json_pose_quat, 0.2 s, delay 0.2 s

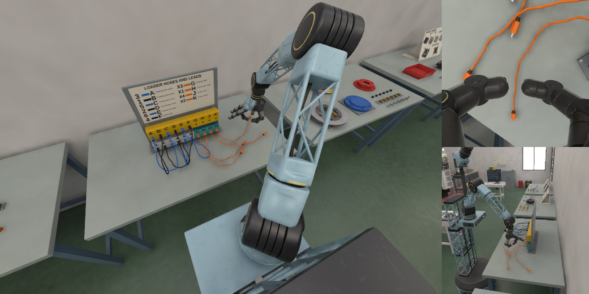R 666 -325 178, 3 6 -100, 65 76 6, 15, tips 0 -21 157, 30 125 157, 0 18 160, -30 125 157. Base. Camera 9 172 915, 57 -25 -78, -41 -91 0
{"arm": {"position": [0.666, -0.325, 0.178], "rotation": [0.005, 0.346, 0.938, 0.032], "gripper": 0.015, "thumb": [0.000, -0.021, 0.157], "index": [0.030, 0.125, 0.157], "middle": [0.000, 0.018, 0.160], "ring": [-0.030, 0.125, 0.157]}, "base": [0.000, 0.000, 0.000]}

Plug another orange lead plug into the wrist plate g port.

{"arm": {"position": [0.666, -0.341, 0.183], "rotation": [0.012, 0.365, 0.931, 0.018], "thumb": [0.000, -0.020, 0.157], "index": [0.030, 0.124, 0.157], "middle": [0.000, 0.018, 0.159]}}
